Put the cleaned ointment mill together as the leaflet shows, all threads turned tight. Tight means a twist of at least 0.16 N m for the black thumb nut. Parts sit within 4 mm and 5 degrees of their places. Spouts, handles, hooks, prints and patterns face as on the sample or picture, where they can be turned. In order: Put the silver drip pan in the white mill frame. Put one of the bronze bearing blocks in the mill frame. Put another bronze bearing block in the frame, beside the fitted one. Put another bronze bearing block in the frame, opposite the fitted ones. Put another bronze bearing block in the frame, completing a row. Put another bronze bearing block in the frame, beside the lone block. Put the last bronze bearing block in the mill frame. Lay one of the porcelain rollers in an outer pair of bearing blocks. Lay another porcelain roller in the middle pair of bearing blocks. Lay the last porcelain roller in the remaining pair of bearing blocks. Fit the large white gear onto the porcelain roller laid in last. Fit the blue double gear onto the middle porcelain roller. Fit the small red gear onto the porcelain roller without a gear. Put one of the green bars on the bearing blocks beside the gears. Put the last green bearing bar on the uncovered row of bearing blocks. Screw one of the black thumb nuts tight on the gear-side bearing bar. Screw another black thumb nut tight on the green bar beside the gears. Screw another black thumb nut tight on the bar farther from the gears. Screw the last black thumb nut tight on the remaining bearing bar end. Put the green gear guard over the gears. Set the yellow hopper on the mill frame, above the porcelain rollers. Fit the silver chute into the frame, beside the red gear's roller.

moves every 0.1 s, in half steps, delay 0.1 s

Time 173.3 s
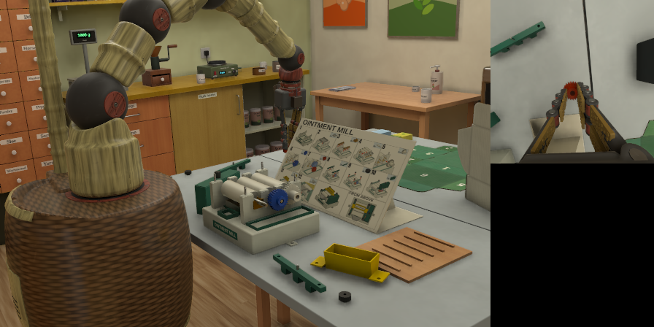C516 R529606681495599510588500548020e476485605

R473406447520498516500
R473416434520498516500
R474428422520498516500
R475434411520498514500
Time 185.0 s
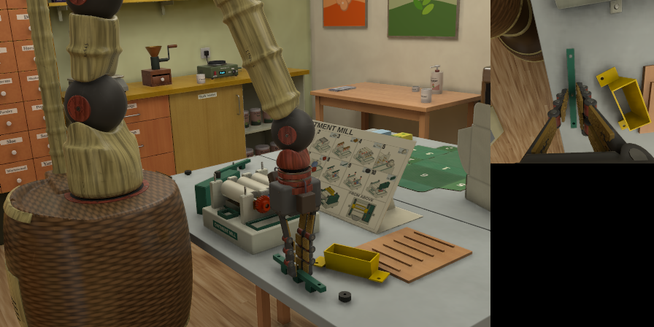C516 R519625498500600500588500547014e473463513

hold
R498478500500504500500
R497458503500510500500
R496442511500520500500
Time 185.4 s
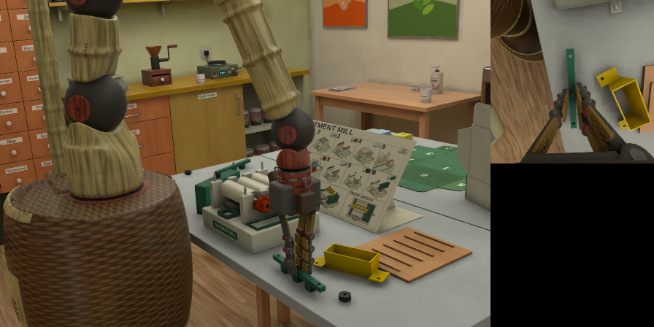C516 R519623498500600500589500546013e470461514

R493438522500530500500e459470526
R493438532500536500500e458470530
R493444541500538502500e462472529
R492448547500538502500e466474528
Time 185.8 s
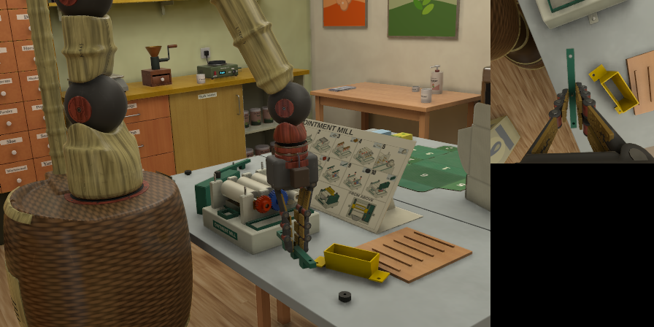C516 R518611503501600499597500524013e461454520

R489454552500538500500e464478529
R490456554502536500500e463480527
R488458554502536500500
R488460556502538500500
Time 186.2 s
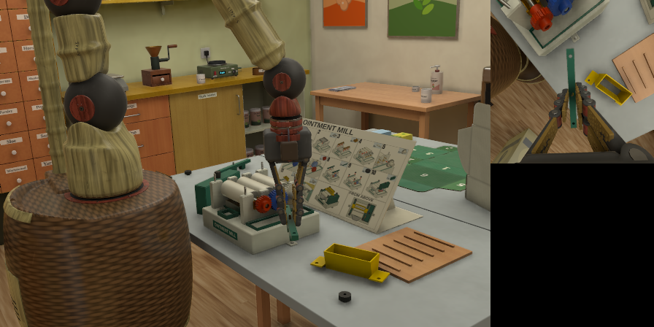C516 R516601514500600499600500497013e452449527

R489462558502538500500
R489466560500538502500
R489468560500536502500
R488470562502536500500
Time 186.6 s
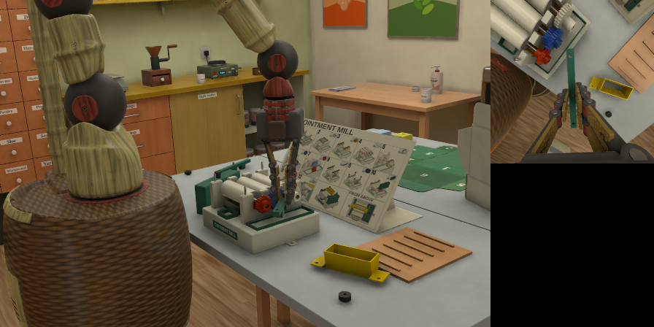C516 R514594526500600498595500469013e445445531

R488472562502538500500
R488474562502538500500
R490478564502536500500
R488484564502536500500
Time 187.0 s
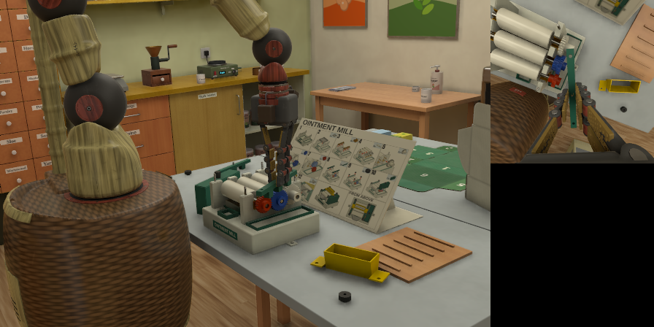C516 R512589540500600499583499444013e440443535

R488488564502538501500
R488498562502538501500
R490510556502534500500
R494522536502526500500
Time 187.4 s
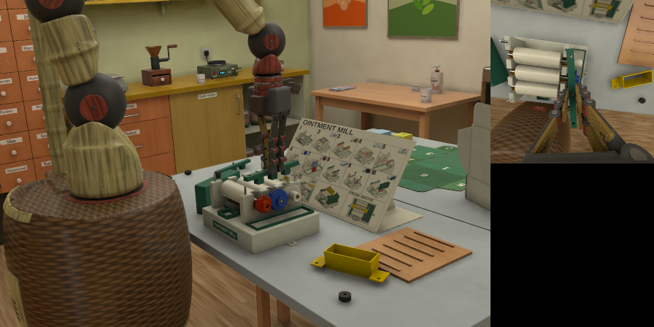C516 R509588553500600499564499423013e440444538

R497524515502516500500
R499516502
R498504499500502500500
R498496499
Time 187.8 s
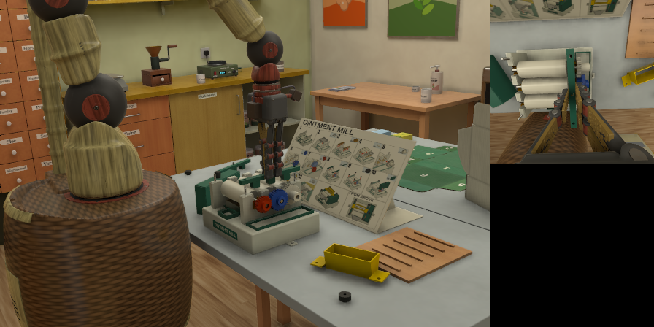C516 R509593557500600499556500417013e442445539

hold
hold
hold
R501496498
R501496496
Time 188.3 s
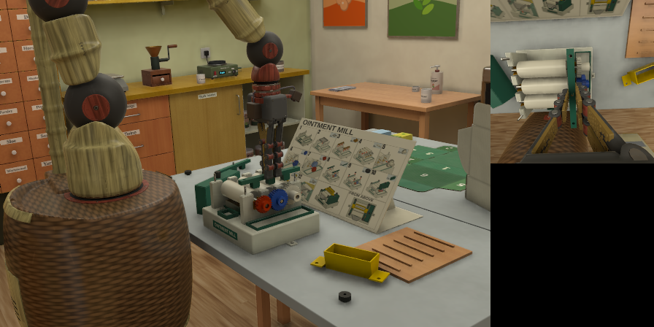C516 R509593557499600499556499417013e442445539

hold
hold
hold
R500500498
R500504498
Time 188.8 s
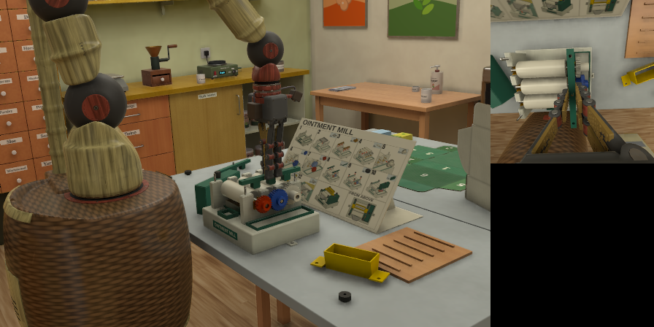C516 R509593557499600499556499417013e443445539

R498506499
R498506499
R498508499
R500508498
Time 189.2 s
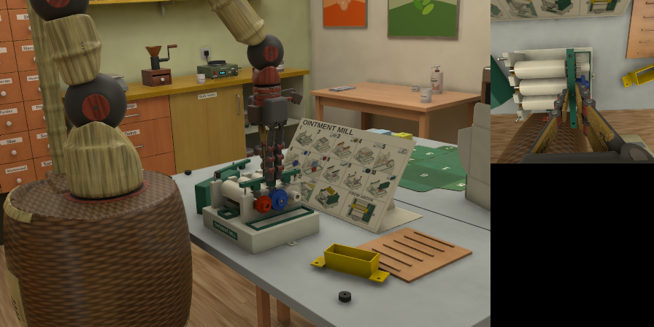C516 R509594557499600499556500417013e444445539

R500508498
R500506498
R500508498
R500508498
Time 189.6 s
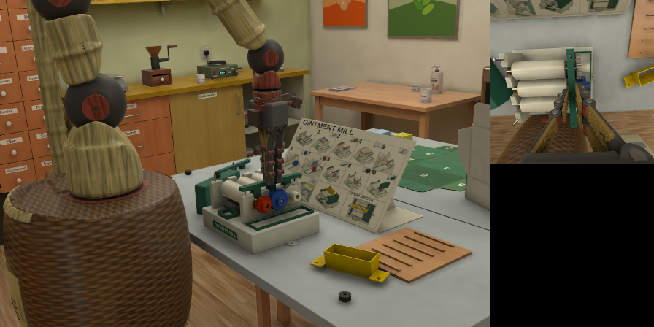C516 R509597557499600499556500417013e446446540

R500508498
R500506498
R500504498
hold
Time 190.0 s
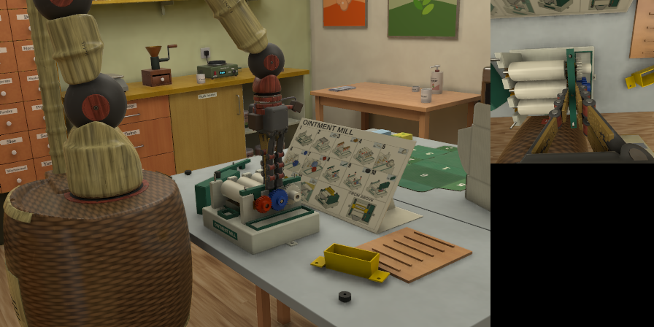C516 R509599557500600499556500417013e447447540

hold
R500496498500500500500
hold
hold
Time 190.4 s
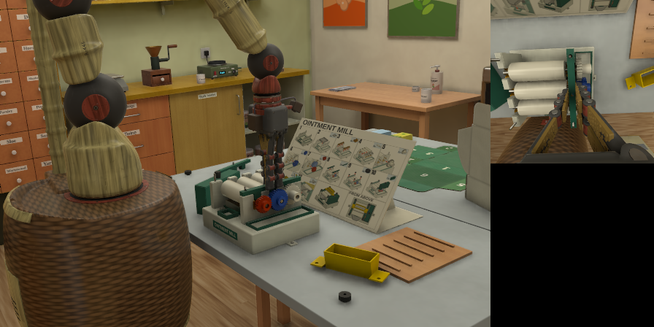C516 R509599557500600499556500417013e447447540

hold
R500498498500500500511
hold
hold
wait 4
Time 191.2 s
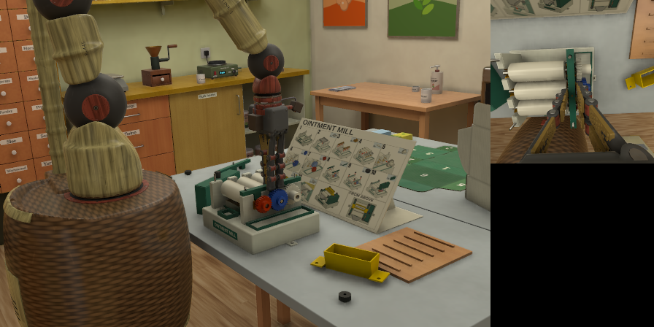C516 R509599557500600499556500417024e448447540

hold
hold
hold
R498474499
R496452501500496500503
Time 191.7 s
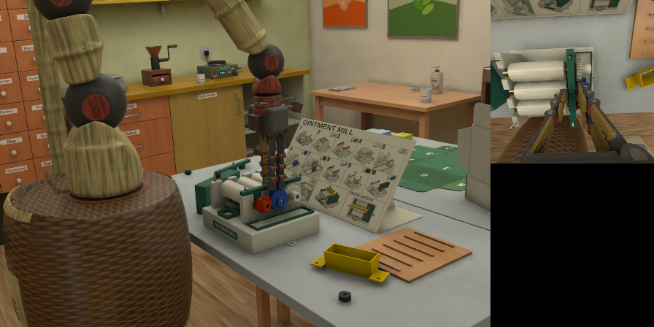C516 R509599557500600499556500417024e447447540

R494446512500482500500
R492456527500468500500
R491468541500462500500
R489478550500462502500
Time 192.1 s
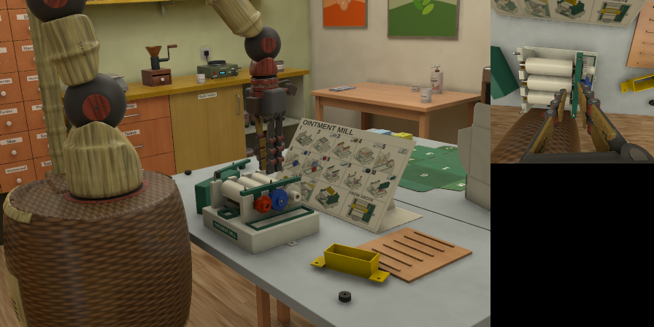C516 R508589561500600499568499427026e440444539

R488484554500462502500
R488488556500460500500
R488494554502460500500
R488496554502460501500
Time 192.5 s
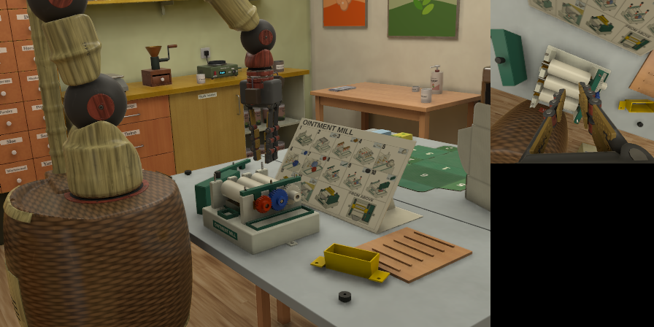C516 R506586573500600498587499450027e439443542

R488498554502462501500
R488500556502462501500
R488500554502462501500
R486502555502460500500
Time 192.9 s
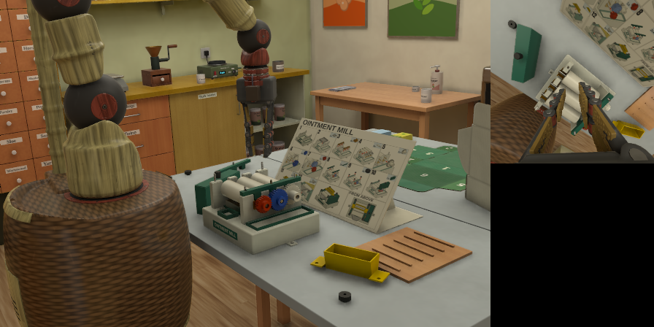C516 R503587587500600499598500481027e440444547

R486502555502460500500
R488502554502462501500
R490502554502462501500
R488504554502462500500
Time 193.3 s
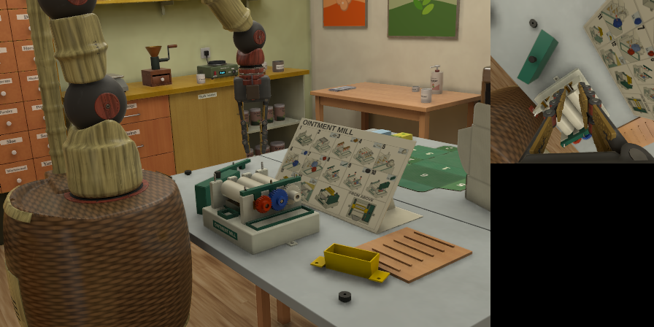C516 R501588598500600499600500506027e442445551

R488504554502462500500
R487506552502460501500
R487506552502460501500
R487506552500462500500
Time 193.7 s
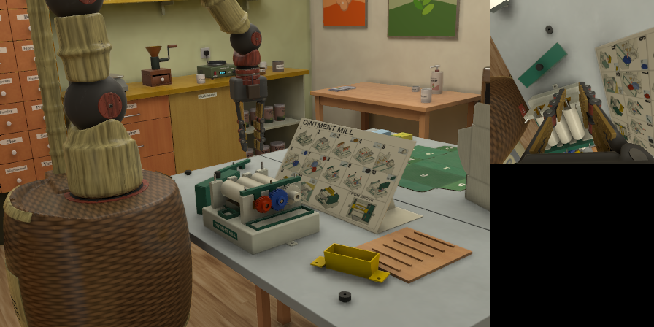C516 R498590611500600499592501539027e445447559

R488504554502462500500
R488506554502460500500
R487506552502462500500
R488508554502462501500
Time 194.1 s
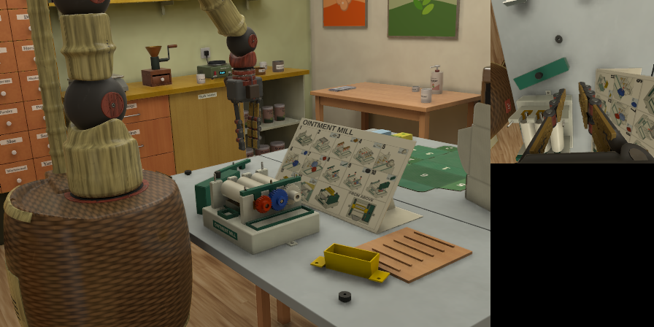C516 R496591622501600499579500561027e446449564

R488508554502460501500
R489508552502460500500
R487508552500462500500
R487508552500462500500
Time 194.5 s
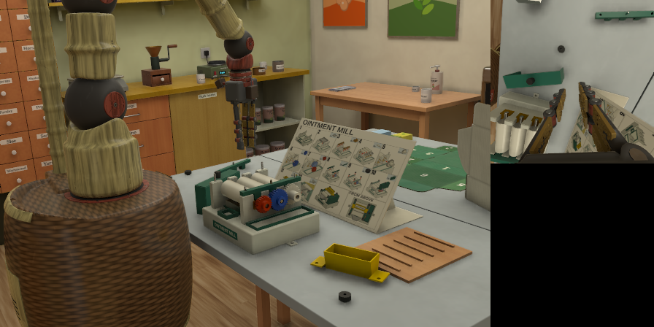C516 R493594635500600499555501583027e448453574

R490510554502462501500
R489510552502462501500
R487510552502460500500
R487510552502460500500
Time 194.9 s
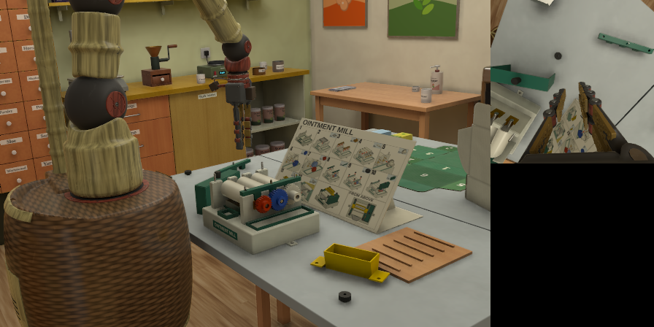C516 R491597648500600499529501596027e449457582

R487512552502462500500
R489512552502462500500
R487512552502462500500
R487512552502460501500
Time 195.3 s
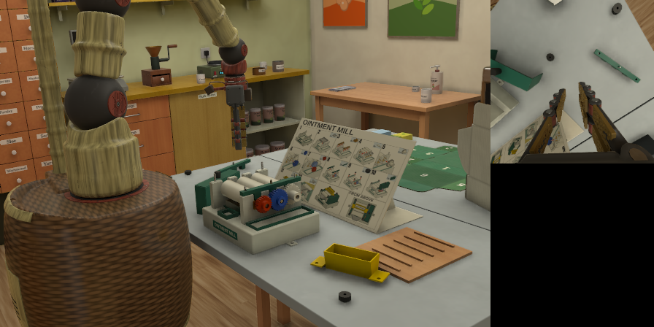C516 R488600659501600499500501600027e450462590

R487512552502460501500
R489514552502462500500
R489514550500462500500
R489514550500462500500
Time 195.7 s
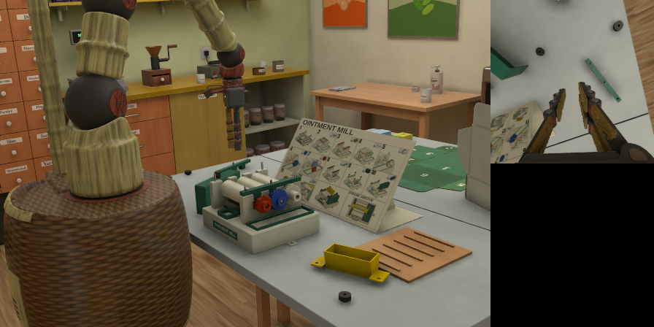C516 R486604671500600499471501596027e450468598

R489516550502460500500
R487518550502460500500
R489518550502462500500
R488520548502462500500
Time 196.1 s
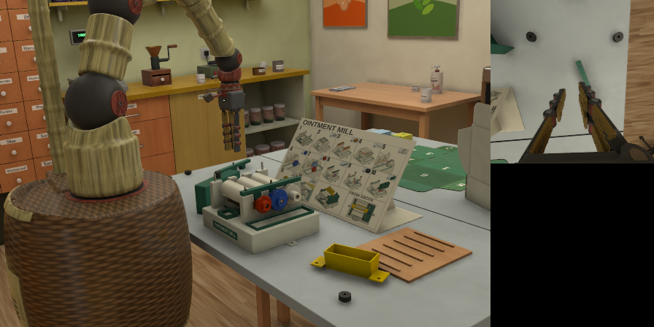C516 R484608681500600499447501585027e450473604

R490526545502462500500
R491528539502464500500
R494526526502472501500
R497520513502480501500
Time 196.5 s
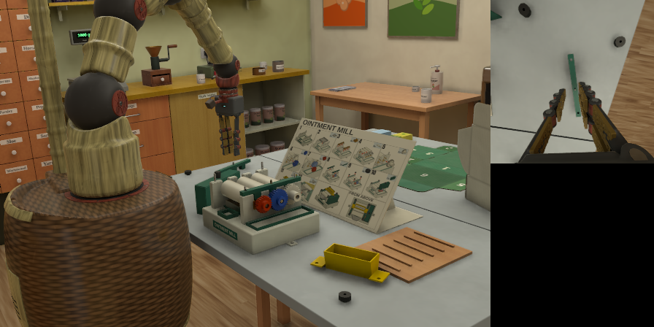C516 R482614691501600499426501567027e450481612

R499508502
R498500499
hold
hold
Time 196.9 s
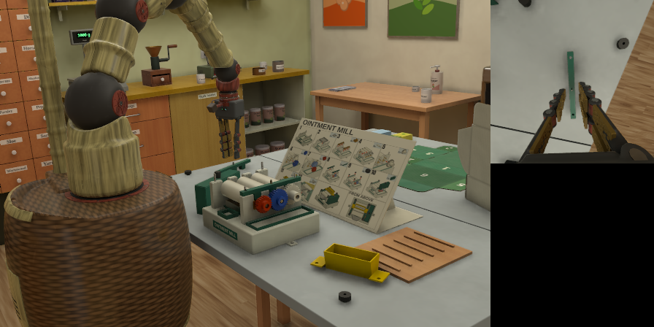C516 R482617692500600500422500563027e451484614

R501512498
R501524498
R501530498
R500526500500500500473
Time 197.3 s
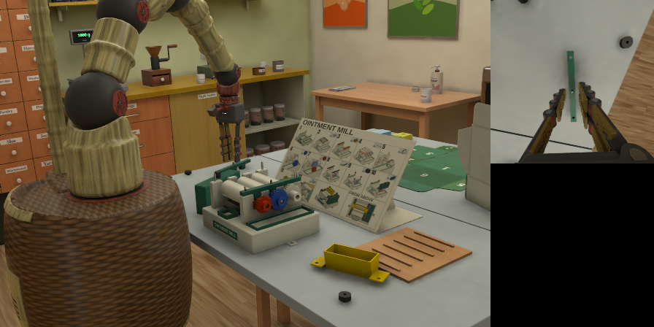C516 R482621692500600500422500563027e451486615

R499522496
R500514498
hold
hold
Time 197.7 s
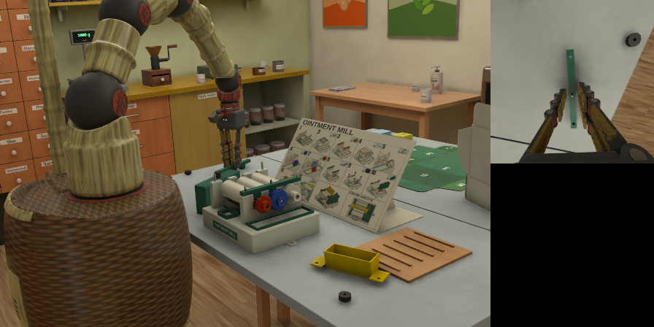C516 R482626692500600499422500563022e452489617

hold
hold
hold
hold
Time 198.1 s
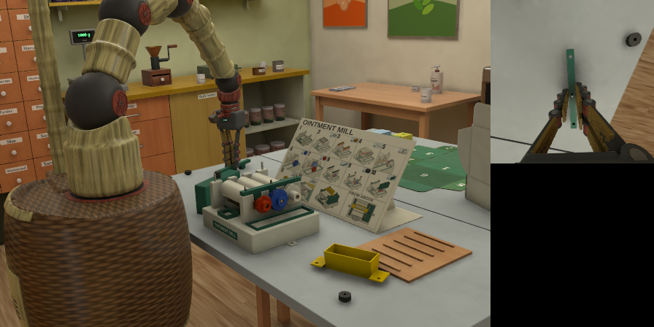C516 R482626692500600500422500563013e452489617

hold
hold
R499494496
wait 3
R499472494
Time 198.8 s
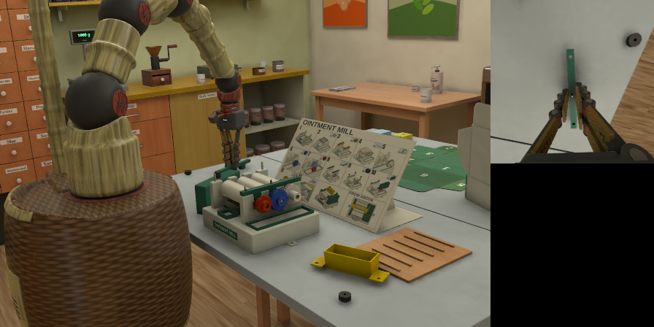C516 R482626692500600500422500563013e452489616

R499450486502502500500
R503432458502504500500
R504432427500506500500
R506436410498508500500
